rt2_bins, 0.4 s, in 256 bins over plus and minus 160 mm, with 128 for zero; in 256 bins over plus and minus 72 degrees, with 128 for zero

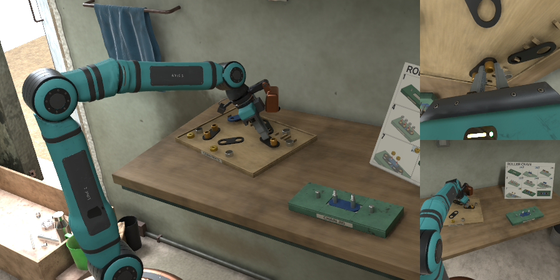R 610 -120 900, 28 -29 -92, 71 71 0, 20. Camera -495 -1451 1809, 49 74 -46, 78 -61 -14

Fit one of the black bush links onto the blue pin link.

0 118 89 153 128 128 133 255
